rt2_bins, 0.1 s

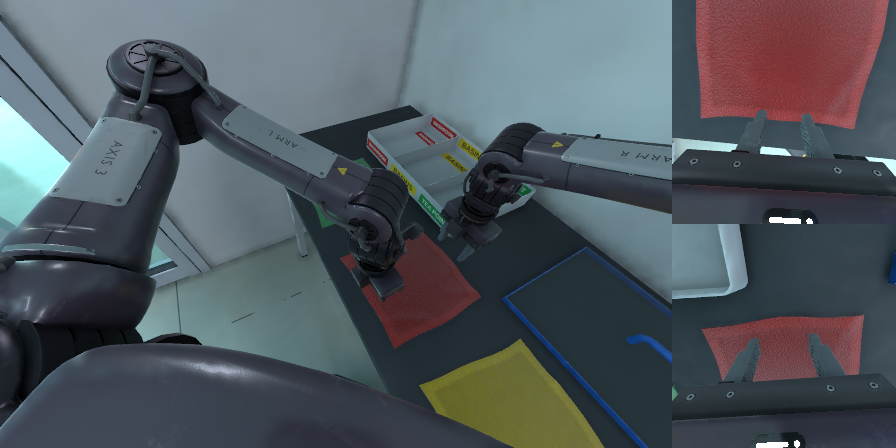R 532 -144 887, 0 0 -100, -70 -71 0, 57. L 375 10 888, 12 -12 -98, -70 -71 0, 41. Base. Camera 127 23 1407, 58 19 -79, 31 -95 0

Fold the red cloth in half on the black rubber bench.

0 128 128 118 128 128 128 162 128 128 118 128 128 128 161 128 128 128
